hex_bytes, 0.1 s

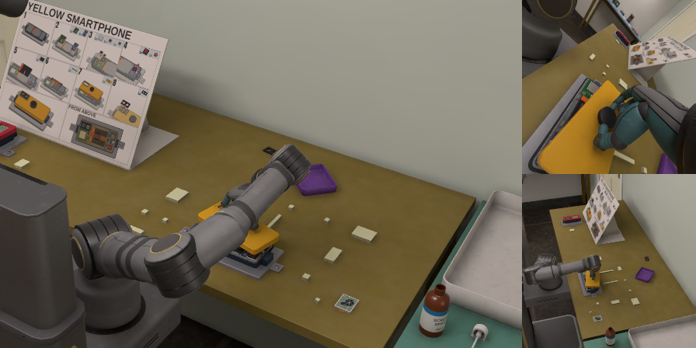R 8 933 1287, 0 100 1, -74 -1 67, 17, tips 14 19 90, 14 59 91, 6 38 53. Base. Camera 991, 3 53 85, 100 -6 0

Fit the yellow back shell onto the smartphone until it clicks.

83080C80A7FF803778FB2800800800800800800800800800800800800
